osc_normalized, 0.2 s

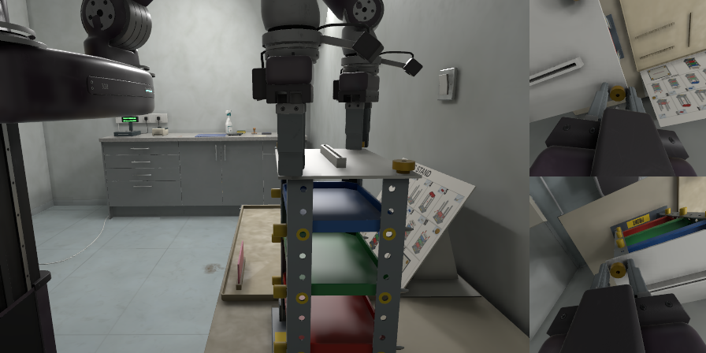R 390 -128 372, 1 0 -100, 16 99 1, 34. L 529 99 373, 0 0 -100, 50 86 0, 34. Base. Camera 358 -565 444, -1 98 -20, 100 0 -1

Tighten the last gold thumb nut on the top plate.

[0.000, 0.000, 0.000, 0.000, 0.000, 0.000, 0.27, 0.004, 0.005, 0.001, -0.001, 0.002, 0.012, 0.27, 0.000, 0.000, 0.000]
